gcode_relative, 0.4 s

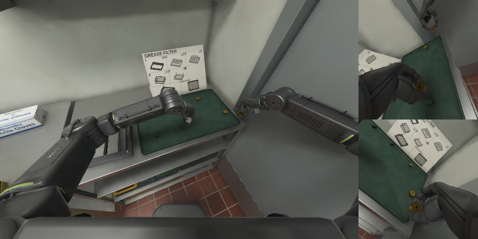R 557 -327 107, 1 0 -100, 94 34 0, 19, tips 13 22 105, 20 54 106, 5 54 105, -8 34 48, -18 34 44. L 508 -45 115, 0 0 -100, -77 64 0, 19, tips 12 -24 105, 20 -55 106, 5 -55 105, -9 -35 48, -18 -34 44. Base. Head 0 50. Camera 131 -2 573, 63 0 -77, 0 -100 0

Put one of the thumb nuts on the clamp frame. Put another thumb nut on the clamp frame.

T1 G91 G1 X-4.7 Y0.3 Z3.4 A0.0 B0.0 C0.0 S4.3
T1 M100 (ring) -0.5 0.9 -1.2
T1 M100 (little) -0.2 1.0 -1.0
T2 G91 G1 X0.6 Y0.0 Z-0.1 A0.0 B0.0 C0.0 S4.2
T2 M100 (ring) -0.4 -0.9 -1.1
T2 M100 (little) -0.4 -1.0 -1.0
